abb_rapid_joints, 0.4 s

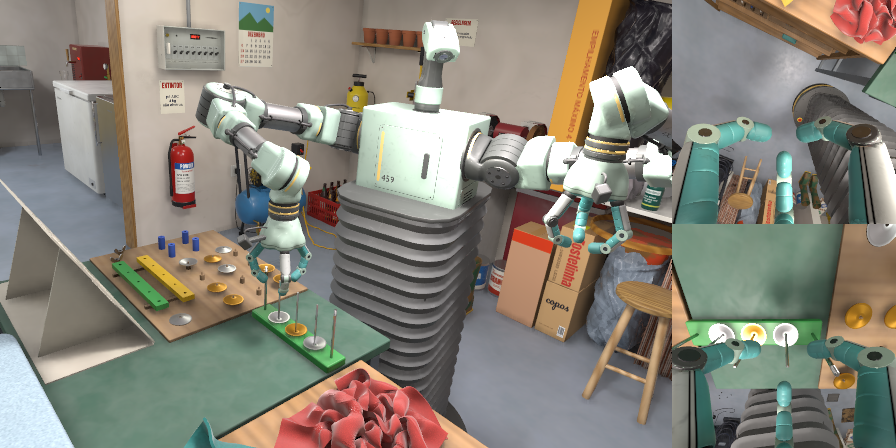R joints 103 24 -110 105 -108 86 7, 468 -83 927, 1 0 -100, -69 -72 0, 56, tips 0 -36 138, 31 18 137, -31 18 137. L joints 149 78 -120 118 -121 140 -63, 324 421 1118, 0 0 -100, 64 -77 0, 31, tips 0 23 132, 20 -12 133, -20 -12 133. Torso joints 351. Base. Camera 1163 464 1410, -80 -49 -36, -54 84 8
T_ROB_R: MoveAbsJ [103.2,23.9,-110.3,105.4,-107.7,86.2,6.9], vmax, fine, tool0;
T_ROB_R: g_MoveTo 56.3;
T_ROB_R: Set_thumb [0.0,-36.4,137.8];
T_ROB_R: Set_index [31.2,18.2,137.2];
T_ROB_R: Set_middle [-30.9,18.3,137.1];
T_ROB_L: MoveAbsJ [148.9,77.9,-120.1,118.3,-120.9,140.2,-63.4], vmax, fine, tool0;
T_ROB_L: g_MoveTo 30.6;
T_ROB_L: Set_thumb [0.0,23.2,132.4];
T_ROB_L: Set_index [20.3,-11.6,133.1];
T_ROB_L: Set_middle [-20.3,-11.6,133.1];
Set_torso [351.4];
Set_base [0.0,0.0,0.0];

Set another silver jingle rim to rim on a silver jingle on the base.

T_ROB_R: MoveAbsJ [108.5,28.3,-111.0,100.1,-102.6,90.2,-10.8], vmax, fine, tool0;
T_ROB_R: g_MoveTo 47.7;
T_ROB_R: Set_thumb [0.0,-32.3,135.8];
T_ROB_R: Set_index [26.3,15.4,134.4];
T_ROB_R: Set_middle [-26.3,15.2,134.3];
T_ROB_L: MoveAbsJ [148.7,77.8,-120.0,118.3,-120.7,140.0,-63.2], vmax, fine, tool0;
T_ROB_L: g_MoveTo 30.8;
T_ROB_L: Set_thumb [0.0,23.0,132.3];
T_ROB_L: Set_middle [-20.3,-11.6,133.2];
Set_base [0.0,0.1,0.0];
